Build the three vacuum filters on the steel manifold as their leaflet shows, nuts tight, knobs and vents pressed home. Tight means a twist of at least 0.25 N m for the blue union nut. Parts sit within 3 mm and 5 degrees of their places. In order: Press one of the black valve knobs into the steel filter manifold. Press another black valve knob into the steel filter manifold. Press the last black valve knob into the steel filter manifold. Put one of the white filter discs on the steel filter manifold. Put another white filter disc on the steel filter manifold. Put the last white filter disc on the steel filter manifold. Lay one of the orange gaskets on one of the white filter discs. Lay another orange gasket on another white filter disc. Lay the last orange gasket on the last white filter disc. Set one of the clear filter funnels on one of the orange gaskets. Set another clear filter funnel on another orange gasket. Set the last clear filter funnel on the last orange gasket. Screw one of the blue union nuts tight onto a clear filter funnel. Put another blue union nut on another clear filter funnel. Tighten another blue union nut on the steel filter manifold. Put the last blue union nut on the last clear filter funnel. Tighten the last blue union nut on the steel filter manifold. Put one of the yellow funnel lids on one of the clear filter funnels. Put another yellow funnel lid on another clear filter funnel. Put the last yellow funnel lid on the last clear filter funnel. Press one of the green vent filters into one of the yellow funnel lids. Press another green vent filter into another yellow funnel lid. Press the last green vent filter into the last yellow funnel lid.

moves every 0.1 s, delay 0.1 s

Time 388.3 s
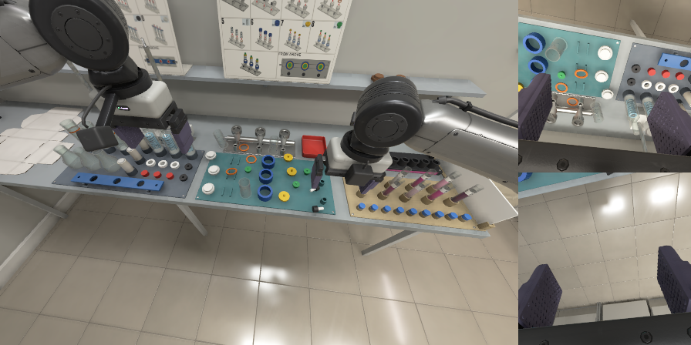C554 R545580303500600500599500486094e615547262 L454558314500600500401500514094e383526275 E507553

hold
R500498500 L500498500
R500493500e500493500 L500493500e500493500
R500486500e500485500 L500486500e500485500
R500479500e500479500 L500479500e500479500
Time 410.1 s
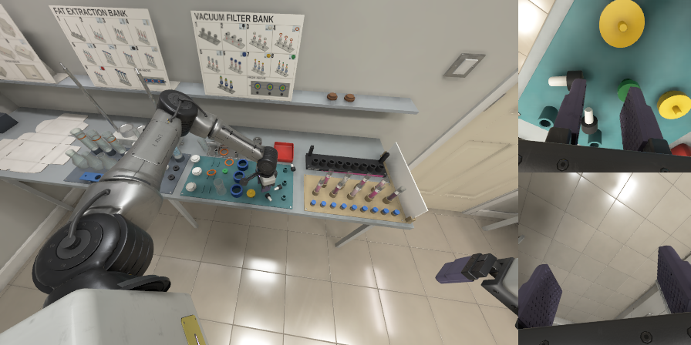C555 R583578246500600500555500417094e599546168 L507666352490599495459500591036e444574359 E555554

L498502498494472509500
L499502498493472508500
L498502498492473508500
L499501498492473507500
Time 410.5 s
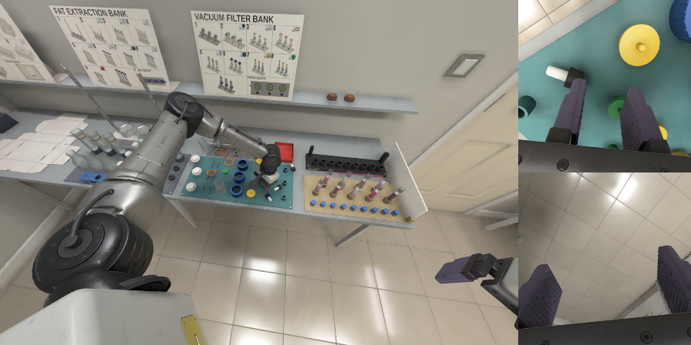C555 R583578246500600500556500417094e599546168 L506667351483596480426501567036e447576359 E555554

L500501497491473506500
L501502497490473505500e499506499
L501502498490473504500
L502501498490472503500
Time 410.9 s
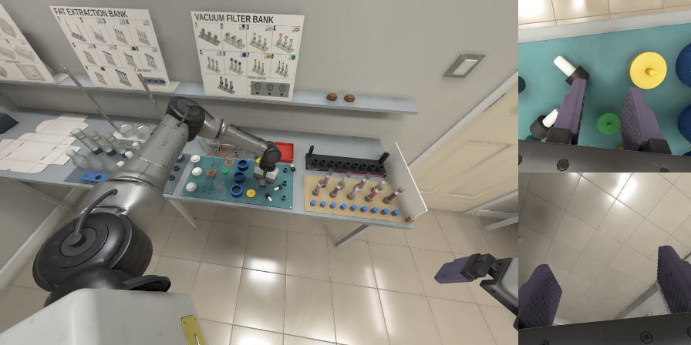C555 R583579246500600500555500417094e599546167 L507668350487591461406501533036e446580358 E555554

L501502498489472502500
L502501498488472501500e489506499
L502501498488472500500
L504501499489472499500
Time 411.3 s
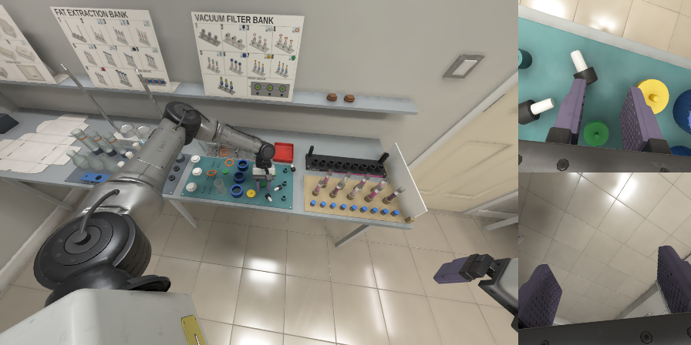C555 R583579246500600500555500417094e599546167 L508669349504583444400500493036e442583358 E555554

L503502499490472498500
L503502499490473496500
L503502500491475496500
L503501500493482497500
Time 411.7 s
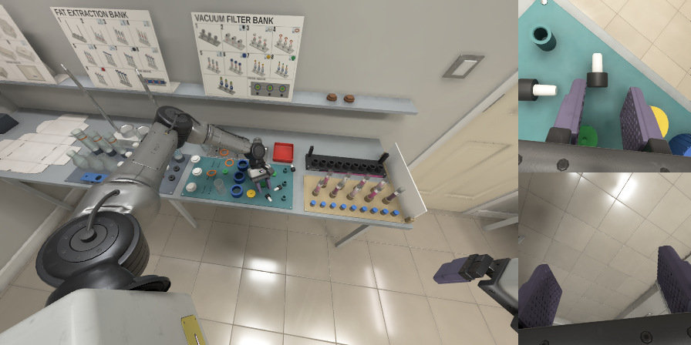C555 R583579246500600500555500417094e599546167 L509670349530574439411500455036e434586357 E555554

L502501501496488497500
hold
hold
L500499500500500500500
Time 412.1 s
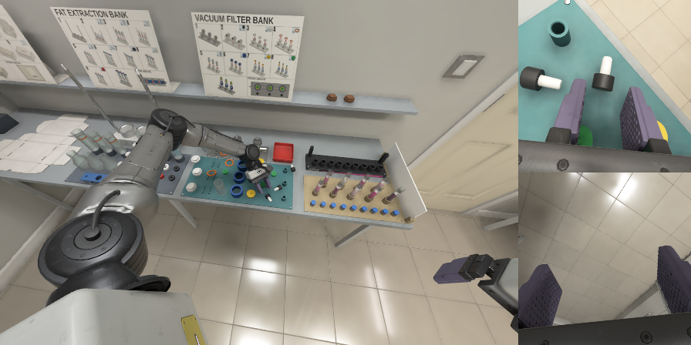C555 R583579246500600500555500417094e599546167 L509670349538571440416500446036e431587356 E555554

hold
L501501499
L504504496500503500500
L507507492500505501500e515501502
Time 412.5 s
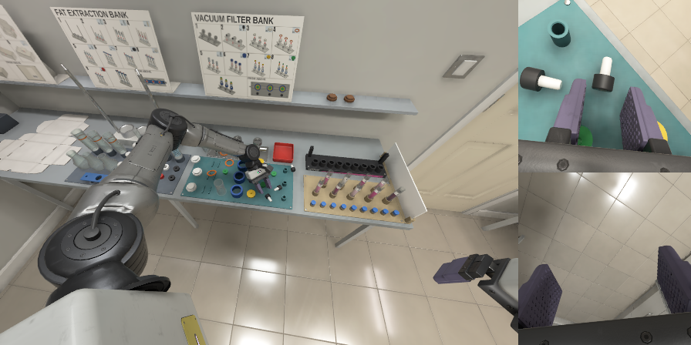C555 R583579246500600500555500417094e599546167 L510670349538571440415500447036e432587356 E555554

L508509490e513503501
L508510490500502500500e510505500
L504509492
L502506495
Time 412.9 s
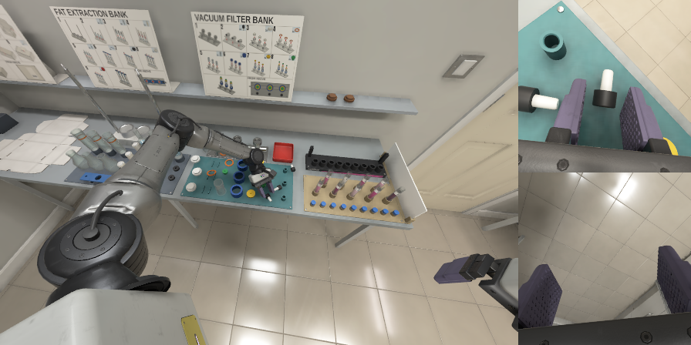C555 R583579246500600500556500417094e599546168 L513674345535571438413500450036e437588356 E555554

L501502498
hold
L500500500
hold
L500500500501500500479
hold
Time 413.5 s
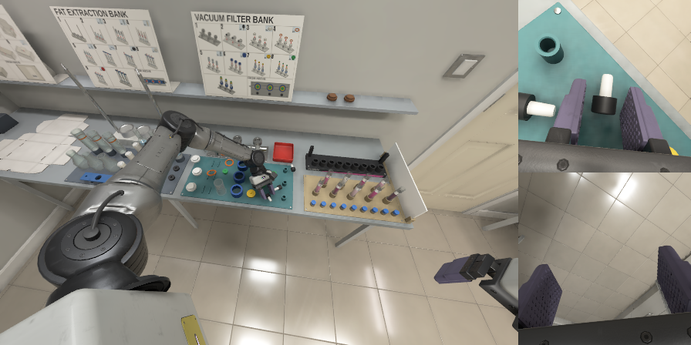C555 R583579246500600500556500417094e599546167 L513675344535571439413500450036e437589356 E555554

L500500500500500500500
hold
hold
hold
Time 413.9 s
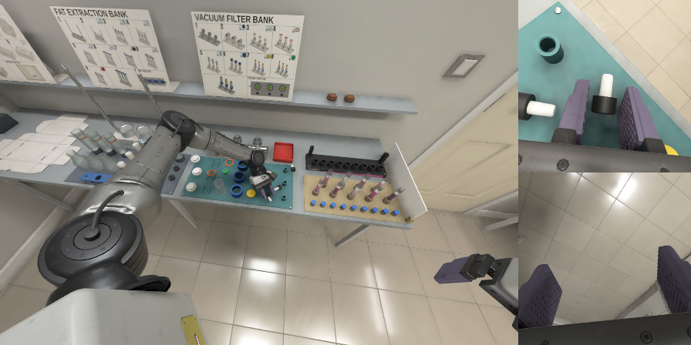C555 R583579246500600500555500417094e599546167 L513675344535571439413500450023e437589356 E555554

hold
hold
L500498500
L499491501501500500490
L497483503502500501500
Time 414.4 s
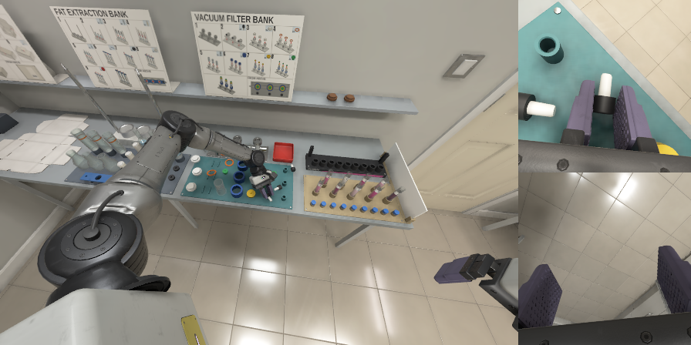C555 R583579246500600500555500417094e599546167 L513674344535571439413500450022e436588357 E555554

L487475513507500505500
L475471524513500509500
L464476534519499511500
L459485539522499513500
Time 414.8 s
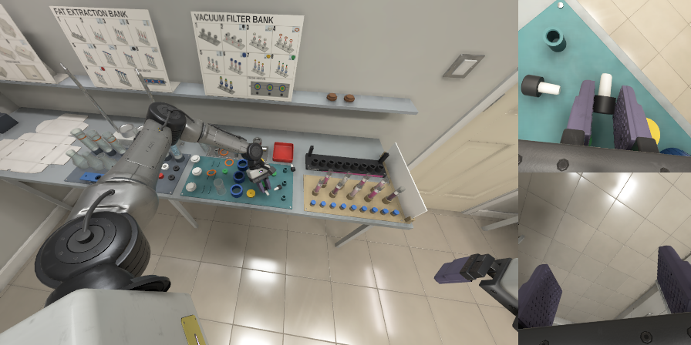C555 R583579246500600500555500417094e599546167 L506664351529581450413500450022e426578357 E555554

L457491541524500515500e475479496
L457495542525500516500
L458497542526500516500
L458499541527500517500
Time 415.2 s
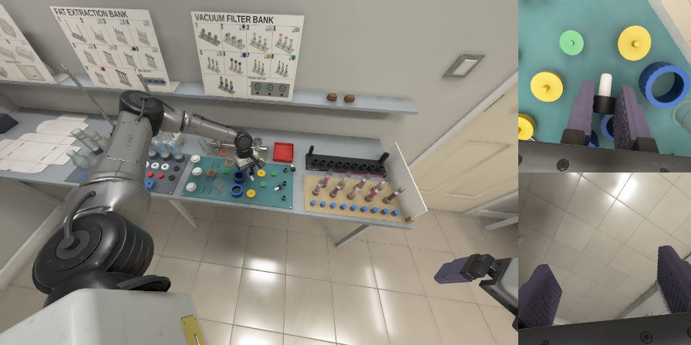C555 R583579246500600500555500417094e599546167 L489660369511598482414500449022e417571355 E555554

L459499540527500517500
L459499541527500517500
L457499542527499517500
L455499543527500517500
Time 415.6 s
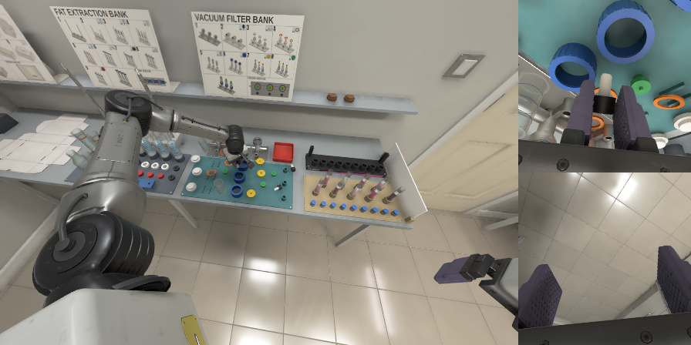C555 R583579246500600500555500417094e599546167 L472659386488597520414500449022e411571353 E555554

L455499543525500516500
L456500542523500515500
L458502540520500512500
L462505536516500510500
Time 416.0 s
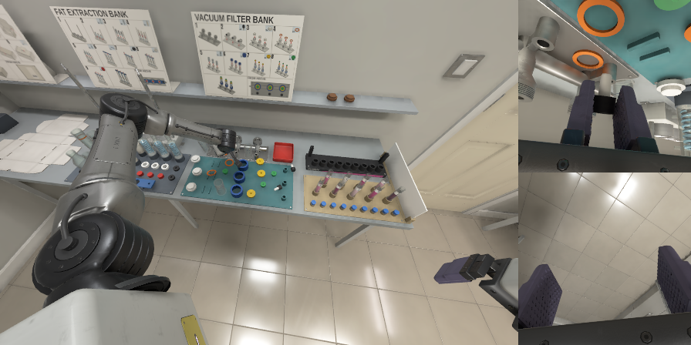C555 R583579246500600500555500417094e599546167 L454659404469580551414500449022e409573352 E555554

L475508523509500507500
L489508510504500503500
L498506502501500501500
hold
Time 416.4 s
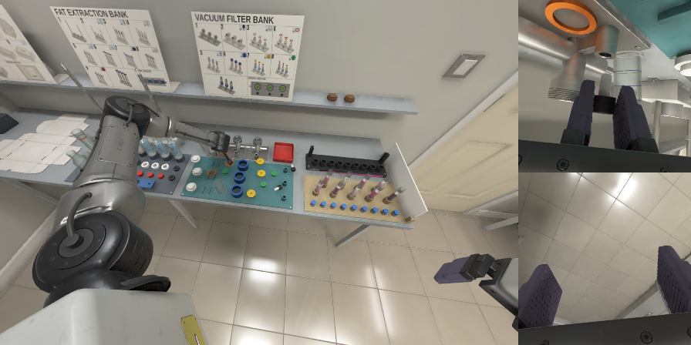C555 R583579246500600500555500417094e599546167 L445662412464571560414500449022e410574353 E555554

hold
hold
L501504502
L502507503e506506502
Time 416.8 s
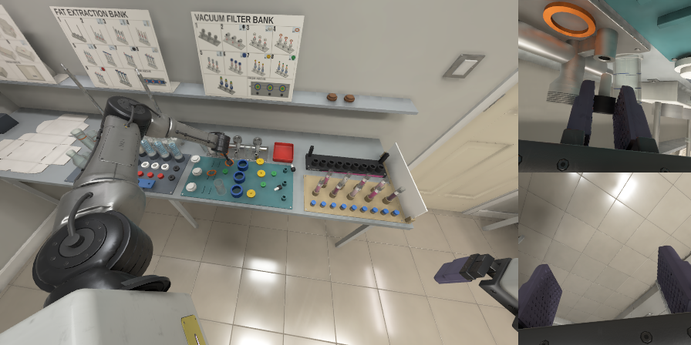C555 R583579246500600500555500417094e599546167 L445663412464571560414500449022e411575353 E555554

L502508503e505507501
L501508501e504506501
L500511500
L501514500
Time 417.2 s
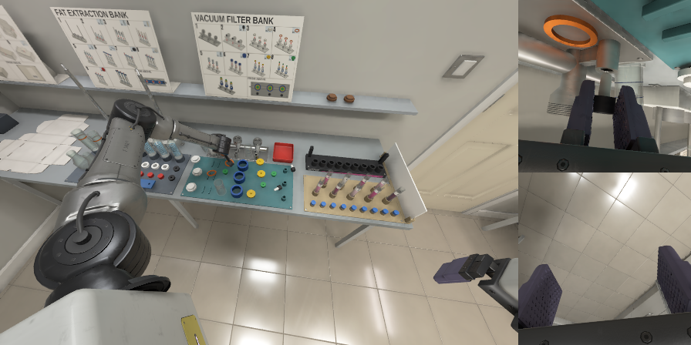C555 R583579246500600500555500417094e599546167 L446667413464571560414500449022e413577353 E555554

L500516500
L500516500
L500512499
L500509499
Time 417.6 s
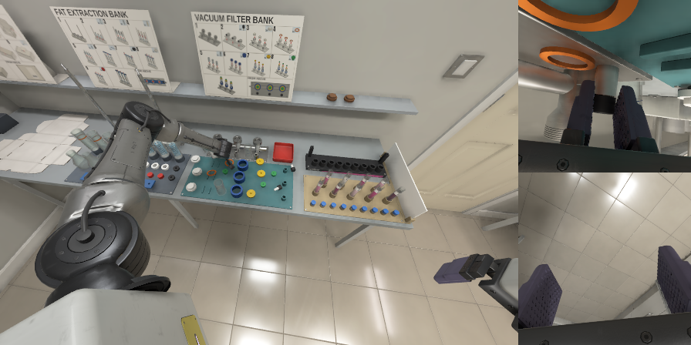C555 R583579246500600500555500417094e599546167 L446672413463570561414500448022e416580354 E555554

L500511499
L500513499
L500514499498501499500
L500513499
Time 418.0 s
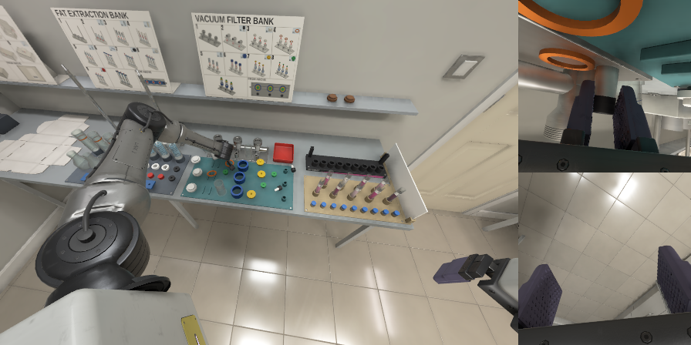C555 R583579247500600500555500417094e600547167 L446672413462568562415500448022e417580354 E555554

L500508499
L500504499
L500503500
hold
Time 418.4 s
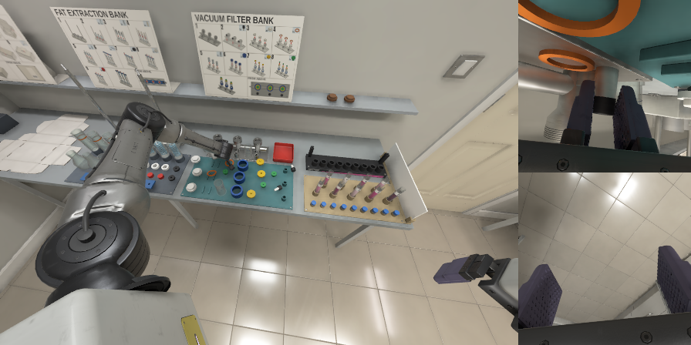C555 R583579246500600500555500417094e599546167 L446672413463570561414500448022e416580354 E555554

hold
hold
L500501500499500500500
L500499500500500500500
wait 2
L500498500500500500523
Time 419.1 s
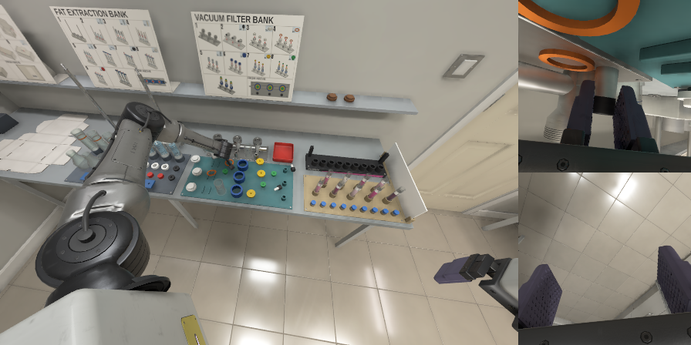C555 R583579246500600500555500417094e599546167 L446672413463570561414500449022e416580354 E555554

hold
hold
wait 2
L500500500
hold
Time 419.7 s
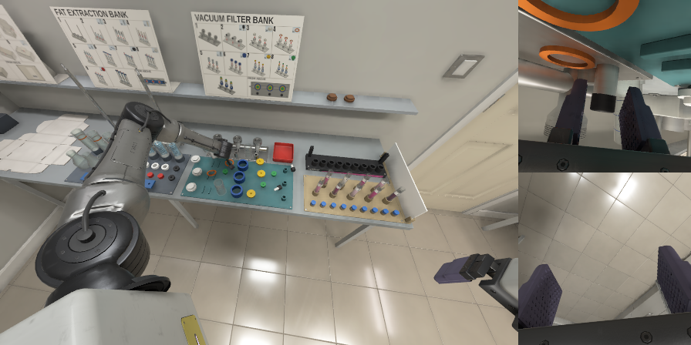C555 R583579246500600500556500417094e599546167 L446671413463570561414500448043e416580354 E555554

hold
L500499500
L500493500
L501485500500501500500
